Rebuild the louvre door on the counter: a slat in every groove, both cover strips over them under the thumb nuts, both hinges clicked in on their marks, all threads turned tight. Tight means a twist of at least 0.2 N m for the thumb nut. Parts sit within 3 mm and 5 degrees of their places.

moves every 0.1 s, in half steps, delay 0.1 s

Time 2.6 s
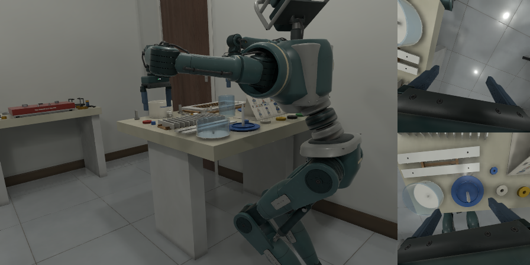C513 R543522608501600500567499574110e609477641 L453534536500600501434501425110e472490463

B516522499
B513518499
B511515499
B508511499
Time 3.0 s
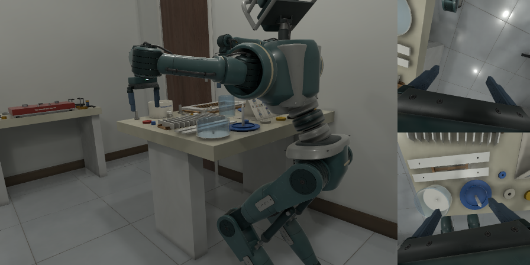C513 R530522606501600500567499574110e596477638 L441534534500600501433501426110e459490461

B505507500
hold
hold
hold
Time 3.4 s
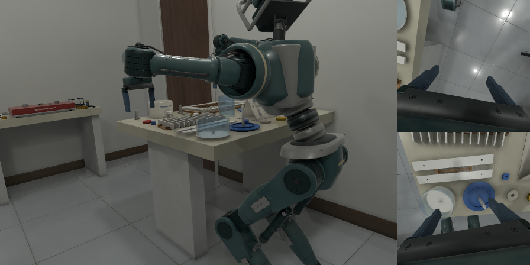C513 R528522605501600500567499574110e594477637 L438534533500600501433501426110e457490461

hold
hold
L507504513500508500460
L517508528500518500460
